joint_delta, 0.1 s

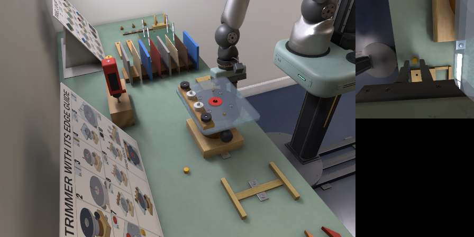R joints 5 31 16 127 11 21 -91, 432 108 30, 0 21 -98, 100 0 0, 23. Torso joints 526. Base. Camera 837 805 641, -22 -72 -66, -94 33 -5

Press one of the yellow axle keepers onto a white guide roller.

R497517499499498483501500 B500500500
